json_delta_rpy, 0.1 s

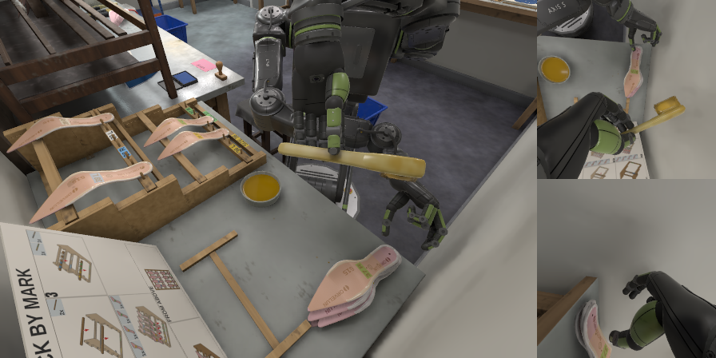R 581 199 880, 81 -17 -56, 28 95 13, 64, tips 15 7 124, 24 86 125, 7 86 125, -10 40 66, -22 39 60. L 651 5 1156, 92 18 -35, 38 -12 92, 4, tips 14 -39 125, 21 -56 124, 3 -59 125, -13 -59 121, -28 -65 110. Base. Camera 924 -16 1387, -65 -16 -75, -23 97 -1

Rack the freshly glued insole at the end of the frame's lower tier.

{"right": {"position": {"x": 2.4, "y": -4.2, "z": 1.6}, "rotation": {"roll": 0.9, "pitch": 3.4, "yaw": -2.2}}, "left": {"grip": 0.00}}
